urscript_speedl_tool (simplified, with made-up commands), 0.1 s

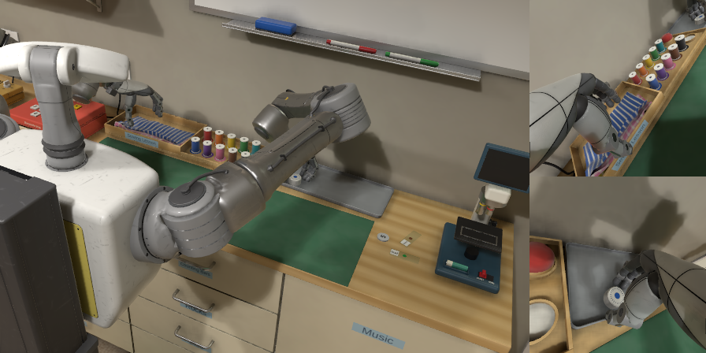R 148 822 1223, -1 100 0, 91 0 41, 49, tips 13 18 134, 25 83 136, 6 83 135, -11 84 131. L -325 733 1368, 11 99 9, -78 14 -61, 77, tips 11 -4 134, 25 -97 135, 6 -98 135, -12 -98 131. Base. Camera 851, 4 56 83, 100 -7 0

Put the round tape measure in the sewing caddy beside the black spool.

right: speedl(in_tool([0.000, 0.000, 0.000, 0.00, 0.00, 0.00]), a=5)
right: rq_move(169)
right: set_thumb([0.010, 0.035, 0.001])
right: set_index([0.000, -0.013, 0.000])
right: set_middle([0.000, -0.015, 0.000])
right: set_ring([0.000, -0.037, 0.000])
left: speedl(in_tool([0.000, 0.000, 0.000, 0.00, 0.00, 0.00]), a=5)
left: rq_move(66)
left: set_thumb([0.000, 0.000, 0.000])
left: set_index([0.000, 0.000, 0.000])
left: set_middle([0.000, 0.000, 0.000])
left: set_ring([0.000, 0.000, 0.000])
set_base([0.000, 0.000, 0.00])
